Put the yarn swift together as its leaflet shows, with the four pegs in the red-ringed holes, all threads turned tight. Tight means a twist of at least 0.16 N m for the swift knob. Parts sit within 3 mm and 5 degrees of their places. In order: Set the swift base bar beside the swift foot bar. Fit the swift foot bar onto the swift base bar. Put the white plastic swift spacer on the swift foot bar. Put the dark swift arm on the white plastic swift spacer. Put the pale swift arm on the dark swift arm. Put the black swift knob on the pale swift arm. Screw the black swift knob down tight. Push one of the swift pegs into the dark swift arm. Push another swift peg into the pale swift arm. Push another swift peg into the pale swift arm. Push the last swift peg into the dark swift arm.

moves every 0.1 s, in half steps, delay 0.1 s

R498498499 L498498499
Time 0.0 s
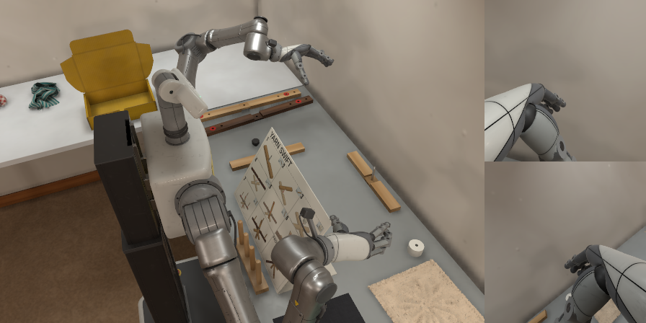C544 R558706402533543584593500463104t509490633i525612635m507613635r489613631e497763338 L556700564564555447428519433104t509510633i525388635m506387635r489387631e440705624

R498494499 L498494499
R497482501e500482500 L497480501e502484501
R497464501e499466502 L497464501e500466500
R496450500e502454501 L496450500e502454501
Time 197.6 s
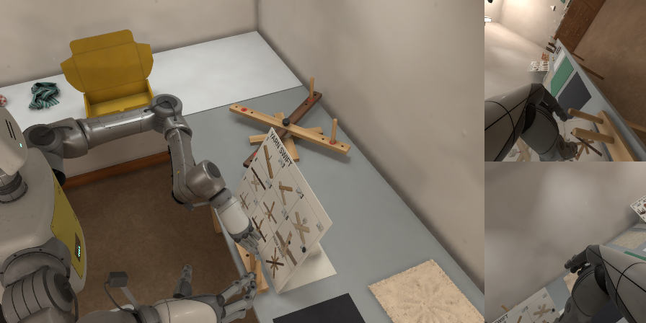C544 R478671350527543587596500471104t509490633i525612635m507613635r489613631e431726275 L492747421542591506462512592024t514478634i516421636m507453580r489457571e427706522

L497532501t501495500i500506500
L497534501t501495500i500506500
L499524502t501496500i500506500
L497512501t501496500i500506500
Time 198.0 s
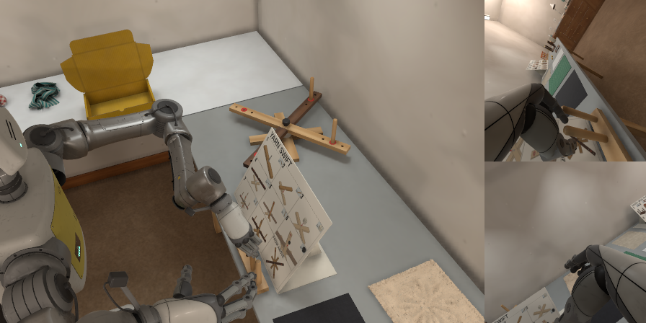C544 R479671350527543587596500471104t509490633i525612635m507613635r489613631e431726275 L492754421542591506461512591016t515472634i516428636m507453580r489457571e426711521

L497502501i500506500
L497498501t501496500i501506500
Lt501496500i501506500
Lt501496500i501506500
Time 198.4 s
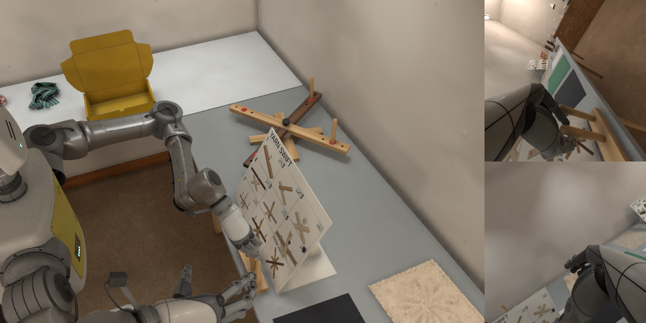C544 R478671349527543587596500471104t509490633i525612635m507613635r489613631e431726275 L492755420542591506461512591007t516467634i517435636m507453581r489457571e426711521

Lt500496500i500506500
Lt500499500i500503499
Lt500494498i501507497m500500498r500500499
Lt501489497i502510496m500500496r500500497
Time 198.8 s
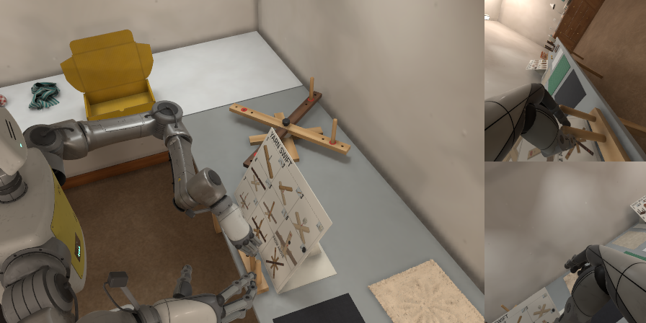C544 R478671349527543587596500471104t509490633i525612635m507613635r489613631e431726275 L492755421542591506461512591005t516467634i517438636m507452580r489457571e426711521

L497496501t501488496i502511496r500500497
L497480501t501488496m500500497r500500497e507476500
L498462503t501488497m500500497r500500497e507464504
L492436516500498500500t501489497m500500497r500500497
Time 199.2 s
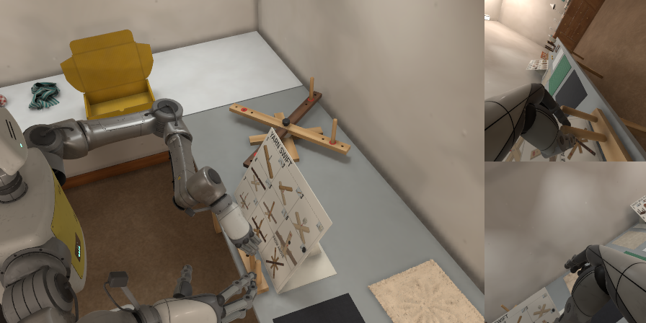C544 R479670349527543587596500471104t509490633i525612635m507613635r489613631e431726275 L492751421542591506461512591004t516465634i518439635m507452576r489457567e426707521

L488418535500496500500t501489497m500500497r500500497
L480430565500494500500t501488497m500500497r500499497
L473452591501490503500t501488497m500500497r500499497
L469466605501488503500t501488497m500500497
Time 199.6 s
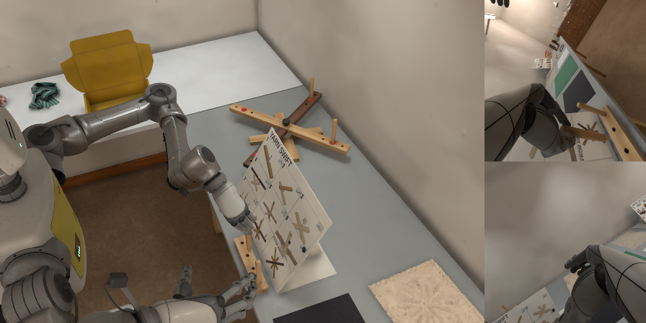C544 R478671349527542587596500471104t509490633i525612635m507613635r489613631e431726275 L488737433541591508457512589004t516465634i518439635m507452572r489456563e420696532

L468472607501488503500t501489497m500500497r500499498
L471472606501488503500t501489496m500500497
L471474606501488503500t501488496m500499498r500499499e419456561
L474478608499488502500t501488497r500498499e413456555
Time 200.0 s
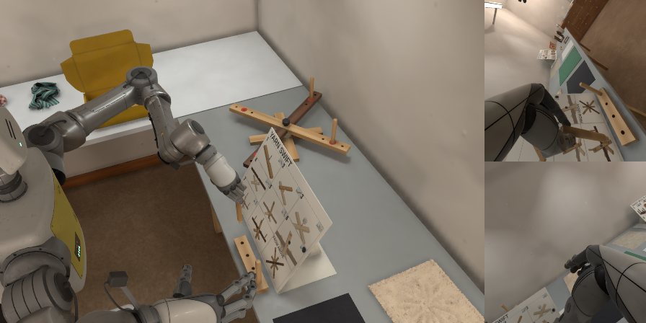C544 R478671350527542587596500471104t509490633i525612635m507613635r489613631e431726275 L482731456539591512449511585004t516465634i518439635m507452568r489455561e403689546

L478480610501488503500t501489497
L484484612502488501500t501489497
L488492612502488501500t501488497
L495496614499488502500t501488497
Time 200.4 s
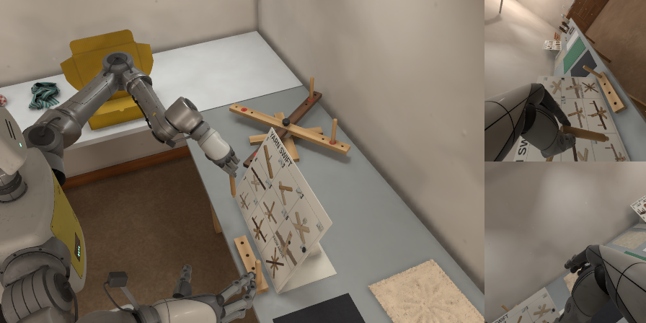C544 R478670350527542587596500471104t509490633i525612635m507613635r489613631e431727275 L479728480538591515442511581004t516465634i518439635m507451568r489453560e384681555

L500500612499488502500t501488497
L503504611502490501500t501488497
L506506611503490499500t501488496
L507508612503490499500t501488496
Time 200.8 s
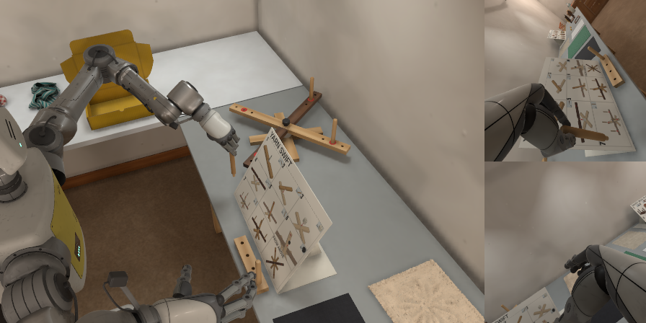C544 R478670350527542587596500471104t509490633i525612635m507613635r489613631e431726275 L480729504536591518436511576004t516465634i518438635m507451568r489453560e371677559

L507508612502490501500t501488496e470480503
L507506612502490501500t501489497
L508506610501490498500t501489497
L507508609501490498500t501489497
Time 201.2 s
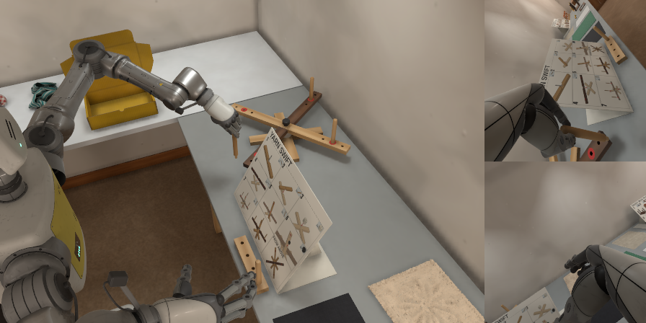C544 R478670350527543587596500471104t509490633i525612635m507613635r489613631e431726275 L482731528535591521430510571004t516465634i518439635m507451568r489453560e365674560

L506506611502490501500t501488497
L507506609502490501500t501488497
L509506608503490499500t501488497
L508506610503490499500t501488497
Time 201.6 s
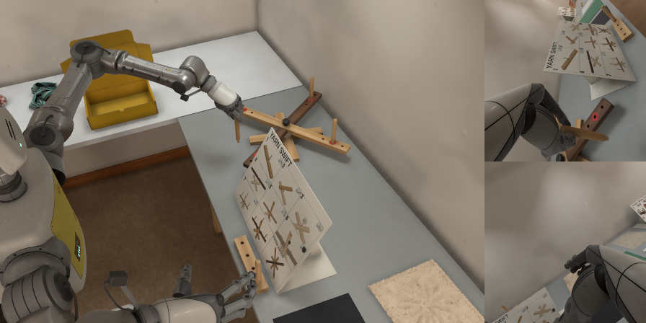C544 R478670350527543586596500471104t509490633i525612635m507613635r489613631e431726275 L484733552533591524426510566004t516465634i518439635m507451568r489453560e364675560

L507506609502490501500t501488496e517512499
L507508609502490501500t501488496e527512498
L508506610503490499500t501488496
L508506610503488499500t501489497
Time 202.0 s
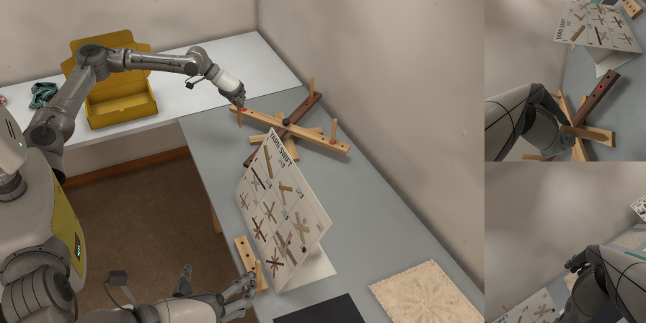C544 R478670350527543586596500471104t509490633i525612635m507613635r489613631e431726275 L486735573531591526422510562004t516465634i518438635m507451568r489453560e366677560

L507508609503488499500t501489497
L508506607503490499500t501488497
L507506600503490499500t501488497
L506506576502492501500t501488497
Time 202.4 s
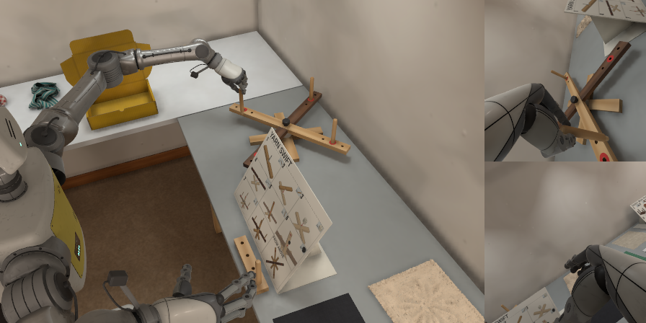C544 R478670350527543586596500471104t509490633i525612635m507613635r489613631e431726275 L488737599530591528417510555004t516465634i518439635m507451568r489453560e379685557

L503502549t501488497
L500498523t501488496
L499496506503498499500t501488496
Lt501488496
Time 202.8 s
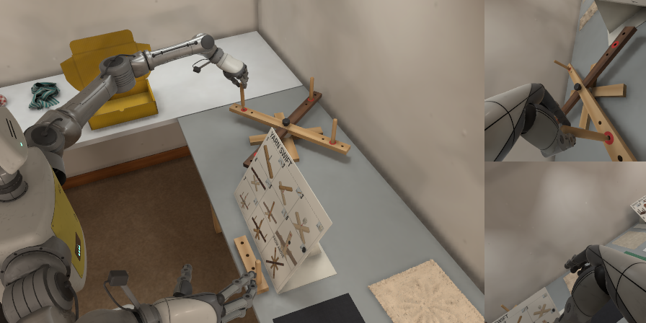C544 R478670350527543586596500471104t509490633i525612635m507613635r489613631e431726275 L489737606529591529416509554004t516465634i518438635m507451568r489453560e385687555

Lt501489497
Lt501489497
Lt501488497
L498498496t501488497
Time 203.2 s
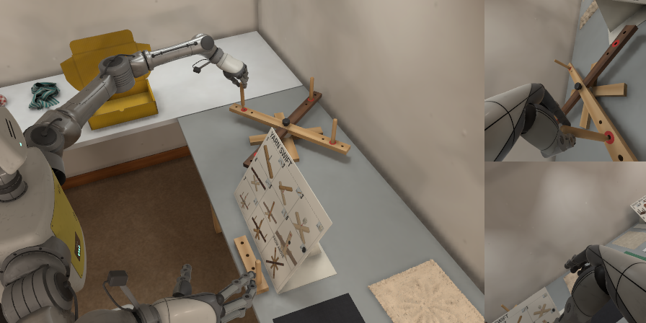C544 R478670350527543586596500471104t509490633i525612635m507613635r489613631e431726275 L489737606529591530416509553004t516465634i518439635m507451568r489453560e385687555

L499496495t501488497
Lt501488497
Lt501488496
Lt501488496
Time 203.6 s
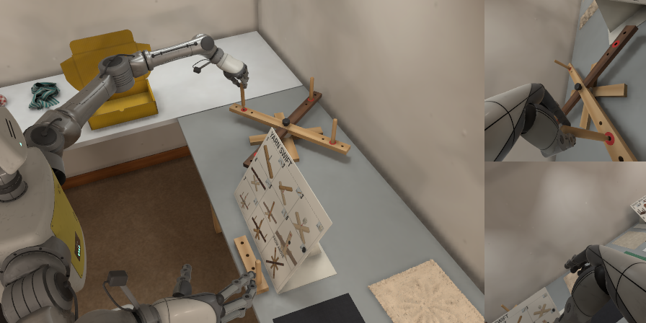C544 R478670350527543586596500471104t509490633i525612635m507613635r489613631e431726275 L489737606529591530416509553004t516465634i518438635m507451568r489453560e384686556

Lt501488496
L497500498t501488497e508496498
L495502497t501488497
L495502497499500497500t501488497
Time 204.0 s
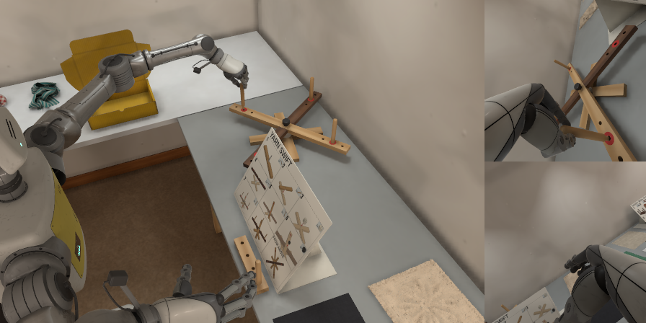C544 R478670350527543586596500471104t509490633i525612635m507613635r489613631e431726275 L489738606529591530416509553004t516465634i518439635m507451568r489453560e384686556

L495504497t501488497
L497506498501500498500t501488497
L504510498t501488496
L505516499t501488496
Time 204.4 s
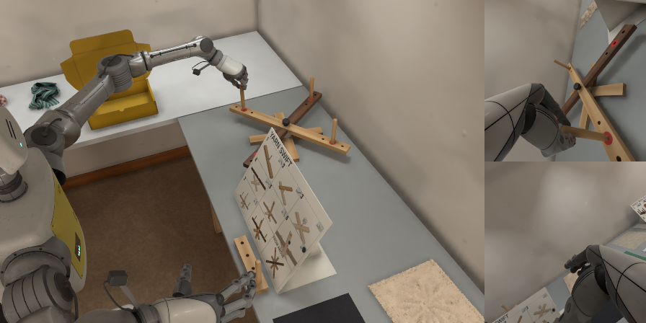C544 R478670350527543586596500471104t509490633i525612635m507613635r489613631e431726275 L489740606530590530416510553004t516465634i518438635m507451568r489453560e383687556

L501520498t501488496
L496514500t501489497
L494506499t501488497
Lt501488497
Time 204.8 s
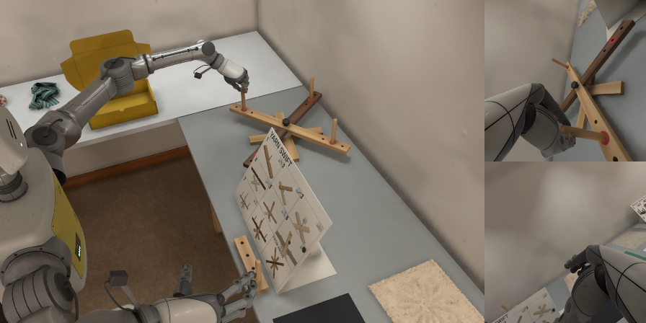C544 R478670350527543586596500471104t509490633i525612635m507613635r489613631e431726275 L489743606530590530416510553004t516465634i518439635m507451568r489453560e384689556

Lt501488497
Lt501488497
Lt500494498i500505498
L498500499t500500499i500501500
L498502499t500501500i500499500
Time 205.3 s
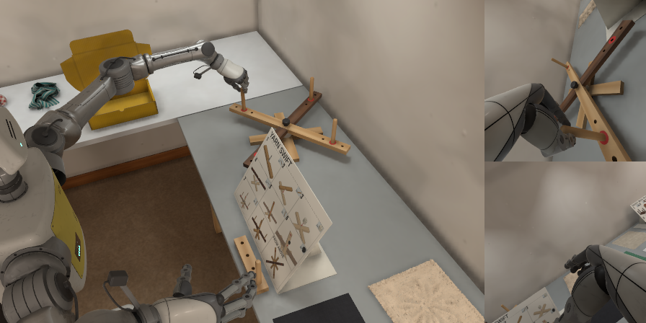C544 R478670350527543586596500471104t509490633i525612635m507613635r489613631e431726275 L489743606530590530416510553005t516466634i517438635m507451568r489453560e384689556

hold
L498490496t500501500i500499500
L497472498i500499500
L496448491t499505500i499495500m500500501
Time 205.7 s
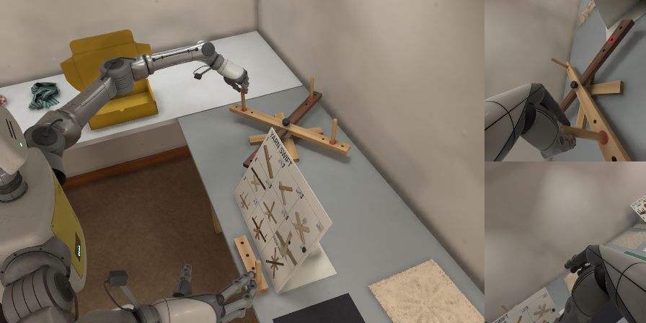C544 R478670350527543586596500471104t509490633i525612635m507613635r489613631e431726275 L489742606530590530416510553008t516468634i517437636m507451568r489453560e384688556

L497424475500502500500t499507500i499490500m500499504r500502505
L494430448498506499500t498509500i499487500m500502507e465458507
L492460416498508499500t499507500i500490500m500504506r500501506e455464513
L490490396497510498500t500503500m500501506r500501506e451476512
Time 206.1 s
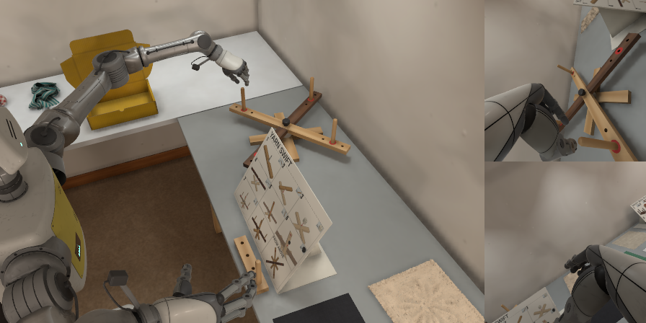C544 R478670350527543586596500471104t509490633i525612635m507613635r489613631e431726275 L488729598531590529417510555021t514476634i516425636m507452574r489455565e375680558

L490502389497510498500i500498500m499500505r500501505
L490506389496512500500r500501504
L491506387496512500500m500500502r500501502
L491506387496512500500
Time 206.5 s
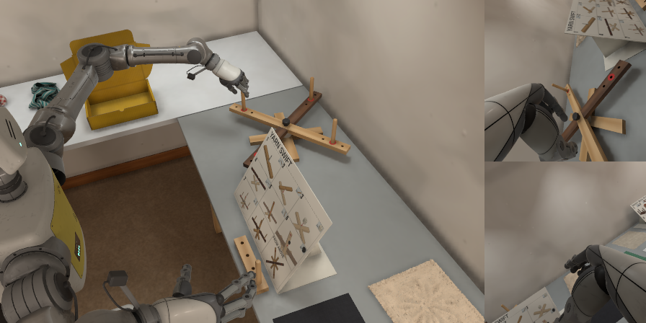C544 R478670350527543586596500471104t509490633i525612635m507613635r489613631e431726275 L487730574534591526422512561024t514478634i517421636m506453579r489456571e366676560

L491504387497512498500e484484500
L490504389497510498500
L490504389496510500500
L490504389496512500500
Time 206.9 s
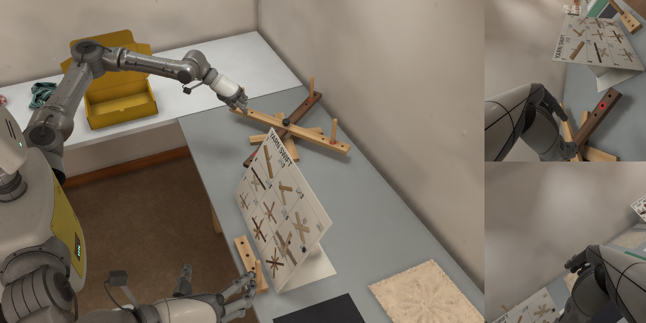C544 R478670350527543586596500471104t509490633i525612635m507613635r489613631e431726275 L485731550536591521427514566024t514478634i517421636m507453580r489457571e363673560

L490504389496512500500
L490506389496512500500
L491506387495512497500
L492506390497510498500
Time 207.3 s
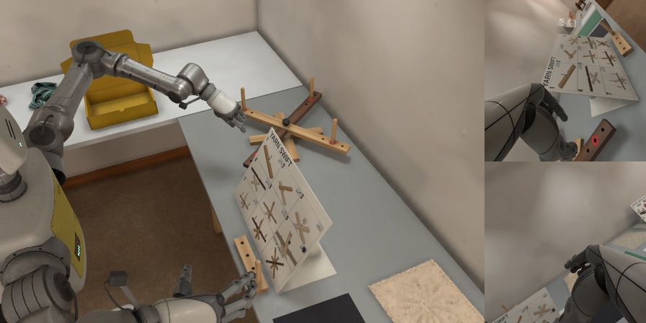C544 R478670350527543586596500471104t509490633i525612635m507613635r489613631e431726275 L484732529537591517432515571024t514478634i517421636m507453580r489457571e365674560

L490506389496510500500
L490504389496512500500e535520496
L490504389497512498500
L492504390497510498500
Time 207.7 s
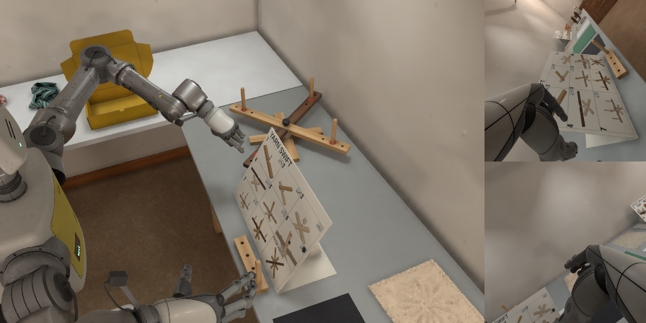C544 R478670350527543586596500471104t509490633i525612635m507613635r489613631e431726275 L482733502540591511438517577024t514478634i517421636m507453580r489457571e373680559

L492506390497510498500
L493508391497512498500
L498508391498512499500
L503510390500512500500
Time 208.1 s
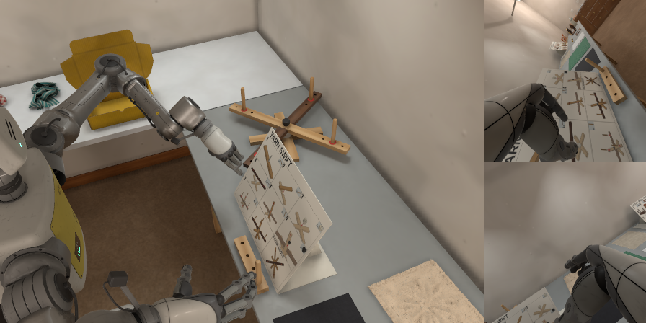C544 R478670350527543586596500471104t509490633i525612635m507613635r489613631e431726275 L481735478541591506445519581024t514478634i517421636m507453580r489457571e386690555

L508512390500512500500
L514514392501510498500
L517514394503510499500e587534445
L522516394503512499500e588526436
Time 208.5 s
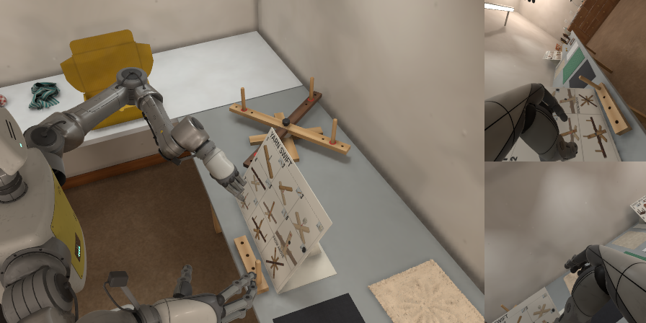C544 R479671350527543586596500471104t509490633i525612635m507613635r489613631e431726275 L483738457541591504450519585024t514478634i517421636m507453580r489457571e399697548

L524518395504512498500e585524430
L525520396505510499500
L525518396505510499500
L527518397504512498500
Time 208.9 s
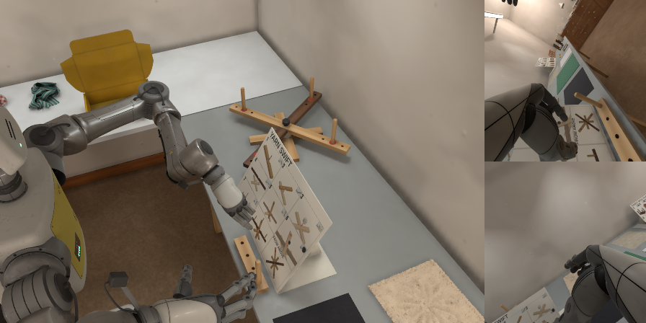C544 R479671349527543586596500471104t509490633i525612635m507613635r489613631e431726275 L490743431541591504458515590024t514478634i517421636m507453580r489457571e422702528

L526518399503512499500
L521514415503510499500
L513510443503506499500
L507504469
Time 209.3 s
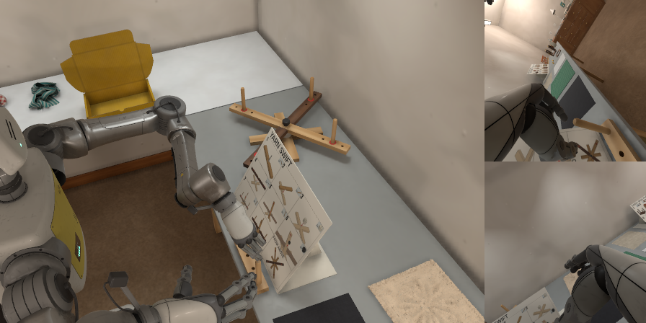C544 R479671349527543586596500471104t509490633i525612635m507613635r489613631e431726275 L495747411541591504465512593024t514478634i517421636m507453580r489457571e433704513

hold
L497498501
hold
hold
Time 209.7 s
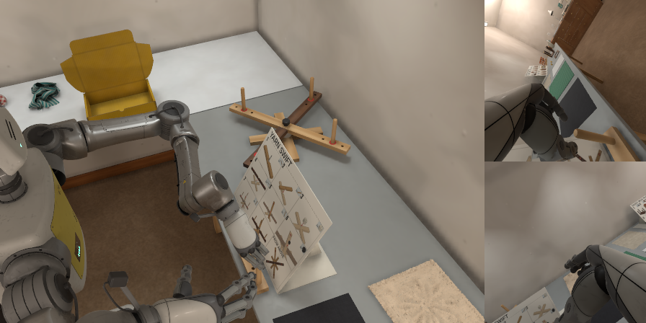C544 R478670350527543586596500471104t509490633i525612635m507613635r489613631e431726275 L496747408542591504466512593024t514478634i517421636m507453580r489457571e433705511

hold
hold
L498498503
L497498505
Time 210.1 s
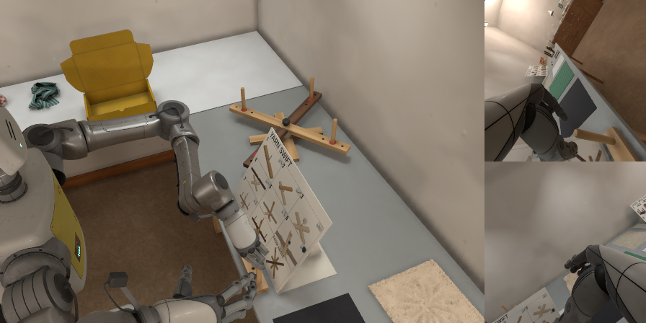C544 R478671349527542587596500471104t509490633i525612635m507613635r489613631e431726275 L496747409542591504466512593024t514478634i517421636m507453580r489457571e433705512

hold
hold
hold
L497516501t501496500i500504500
L496534500501502498500t501495500i500506500
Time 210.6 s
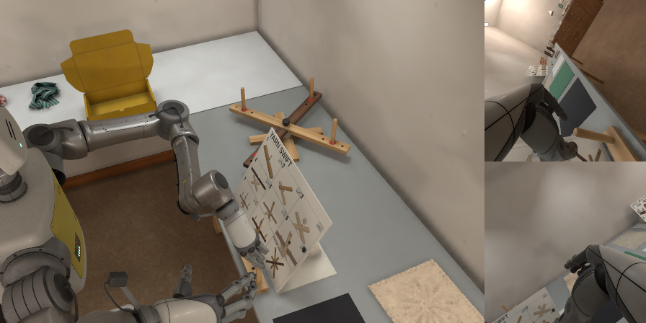C544 R478670349527543587596500471104t509490633i525612635m507613635r489613631e431726275 L496747409542591504466512593024t514477634i517421636m507453580r489457571e433706512

L497536501t501495500i500506500
L497526501t501496500i500506500
L497512501t501496500i500506500
Lt501496500i500506500
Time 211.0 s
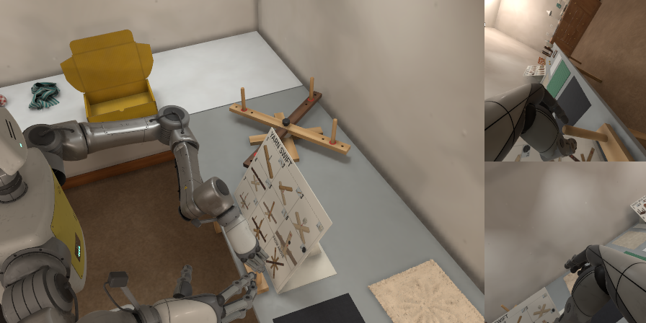C544 R479671350527543587596500471104t509490633i525612635m507613635r489613631e431726275 L496754409542590504467512594014t515471634i517429636m507453580r489457571e432711511

Lt500496500i500506500
Lt501496500i501506500
Lt501496500i501507500
Lt501496500i501507500
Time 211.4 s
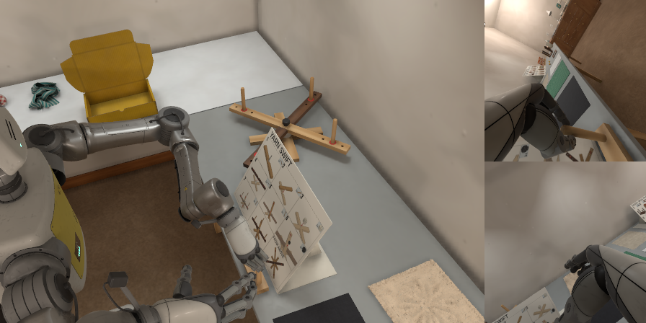C544 R478671349527543587596500471104t509490633i525612635m507613635r489613631e431726275 L496754409542590504467512594006t516467634i517436636m507453580r489457571e432711511

Lt500498499i500504498
L497500501t501493498i501508497m500500498r500500498
Lt501488496i502511495m500500496r500500497
L497496501t501488497r500500497
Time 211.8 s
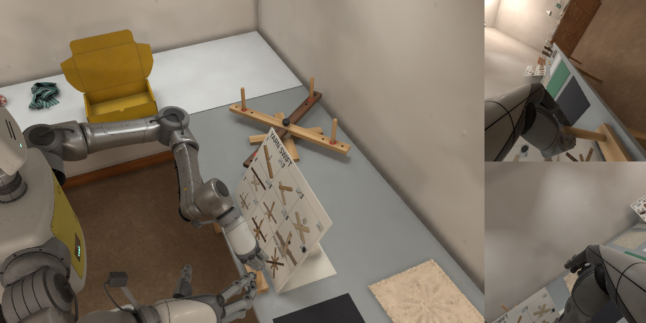C544 R478671349527543587596500471104t509490633i525612635m507613635r489613631e431726275 L496754409542590504467512594004t516466634i517439636m507453579r489457570e432711511

L496482502t501488497i502511496m500500497r500500497
L496462502t501488497m500500497r500500497
L497434510t501488497m500500497r500500497e506444513
L494414522500498500500t501488497m500500497r500500497
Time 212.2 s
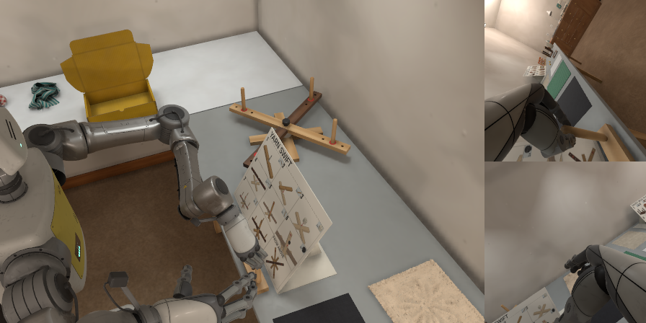C544 R479671350527543587596500471104t509490633i525612635m507613635r489613631e431726275 L496749409542590504467512594003t516465634i518439635m507453574r489457566e433705513

L486416550t501488497m500500497r500499497
L481436577500496500500
L479458597499494502500t501489497m500500497r500499498
L478476606499494502500
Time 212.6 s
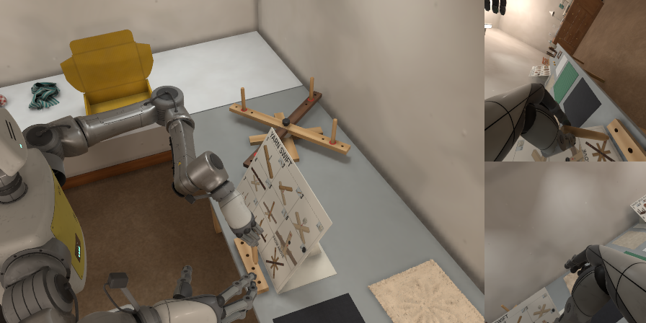C544 R478671349527542587596500471104t509490633i525612635m507613635r489613631e431726275 L494735419543590504465512593003t516465634i518439636m507453571r489456563e429695521

L477482608502494501500t501488497m500499498r500499498
L477484608502494501500
Re498500499 L477486608501494503500e425464567
L476486609501494503500t501488496m500499499r500499499e421460562
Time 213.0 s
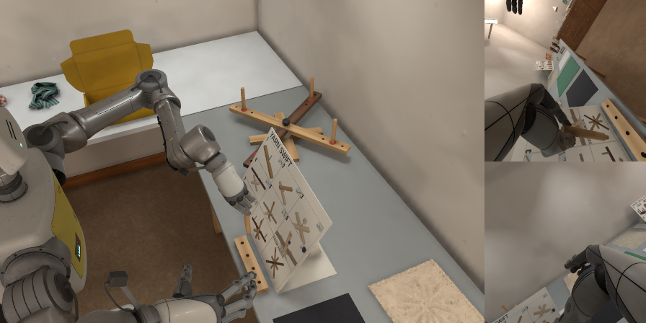C544 R478671350527542587596500471104t509490633i525612635m507613635r489613631e431726275 L489730444542590506460512591004t516465634i518439636m507452569r489455561e411687541

L476484609502494501500e417460557
L476486609500494500500
L477484608499494502500
L477484608501494503500
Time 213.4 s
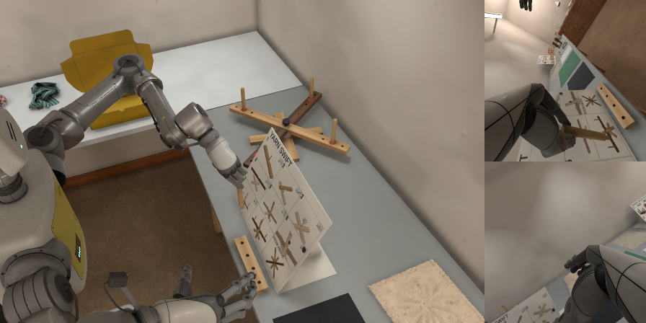C544 R478670350527542587596500471104t509490633i525612635m507613635r489613631e431726275 L484727467542590508457512589004t516465634i518439636m507451568r489454560e392680552

L482488608502494501500
L491494609502494501500
L505502608502492501500
L519510605500490500500e470484507
